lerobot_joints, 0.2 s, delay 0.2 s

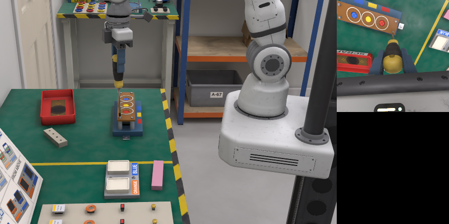R joints -11 12 117 0 51 -25, 487 82 230, 1 0 -100, -59 81 -1, 31. Torso joints 500. Base. Camera 135 1241 691, 15 -88 -45, -98 -19 4
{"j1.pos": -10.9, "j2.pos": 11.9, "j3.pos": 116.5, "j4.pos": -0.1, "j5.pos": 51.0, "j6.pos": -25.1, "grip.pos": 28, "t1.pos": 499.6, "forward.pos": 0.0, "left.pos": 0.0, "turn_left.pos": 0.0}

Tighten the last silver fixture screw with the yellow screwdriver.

{"j1.pos": -10.5, "j2.pos": 12.1, "j3.pos": 116.7, "j4.pos": -0.1, "j5.pos": 50.6, "j6.pos": 30.5, "grip.pos": 0, "t1.pos": 499.4, "forward.pos": 0.0, "left.pos": 0.0, "turn_left.pos": 0.0}
